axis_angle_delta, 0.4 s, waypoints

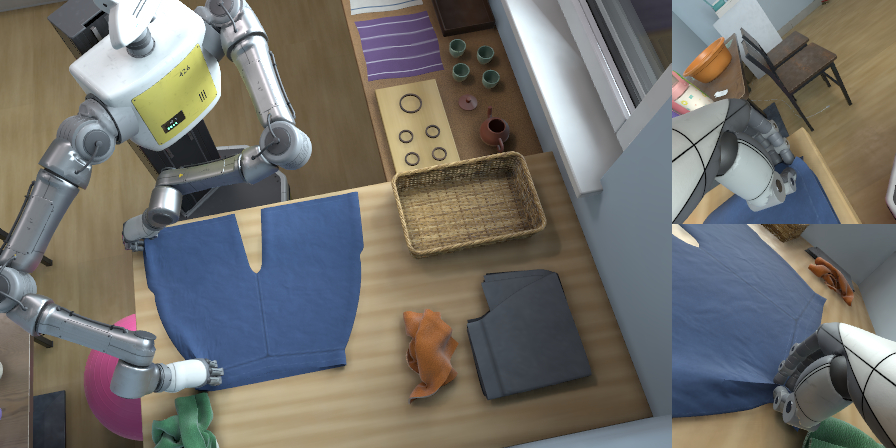R 591 -452 15, 1 2 -100, 61 79 2, 4, tips 19 49 127, 24 67 133, 6 71 133, -11 73 131. L 200 -297 14, 0 0 -100, 61 79 0, 9, tips 18 -43 129, 24 -65 132, 6 -73 133, -11 -74 131. Base. Camera 1029 -347 1534, -28 26 -92, 74 67 -4

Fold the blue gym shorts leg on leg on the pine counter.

right position: 0.2 0.2 -0.3; rotation: -0.48 0.87 -0.07 0.3; gripper: 0.0; thumb: -0.2 -0.1 0.2; index: -0.1 -0.5 -0.1; middle: 0.0 -0.5 0.1; ring: 0.0 -0.7 0.0
left position: 0.2 0.3 -0.3; rotation: -0.49 0.86 0.17 0.2; gripper: 0.0; thumb: 0.0 -1.2 -0.3; index: 0.0 1.0 -0.1; middle: 0.0 0.8 -0.1; ring: 0.0 0.8 0.0
base: 0.0 0.0 0.0
